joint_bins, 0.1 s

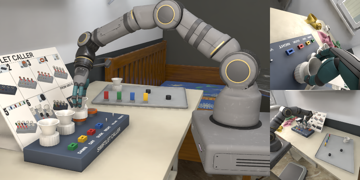R joints 23 49 2 66 37 77 -121, 549 -81 114, 8 1 -100, 8 100 2, 39, tips 13 14 104, 20 65 105, 6 65 105. Torso joints 532. Base. Camera 314 853 395, 5 -97 -24, -100 -6 1

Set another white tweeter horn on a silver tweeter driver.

128 129 128 128 128 127 128 76 127 128 128 128 128 128 128 127 128 128 128 128 128
